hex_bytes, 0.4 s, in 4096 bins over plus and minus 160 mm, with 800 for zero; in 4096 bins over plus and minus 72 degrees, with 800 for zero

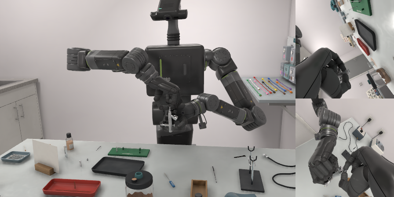R 70 282 934, 6 100 -1, 100 -6 1, 0, tips 17 36 106, 19 55 108, 6 44 65, -10 42 58, -22 42 52. L 63 350 929, -37 24 -90, 92 0 -38, 0, tips 17 -35 106, 19 -55 108, 7 -45 63, -10 -43 56, -22 -42 51. Base. Camera 502, -1 24 97, 100 4 0

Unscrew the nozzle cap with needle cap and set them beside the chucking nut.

80C80D7F28088334A8FFF7FE7F48057F381480380080081A8037FF80D8087F380F8008037FD800800800FFF800800800800800800800800800800800800800800800800800800
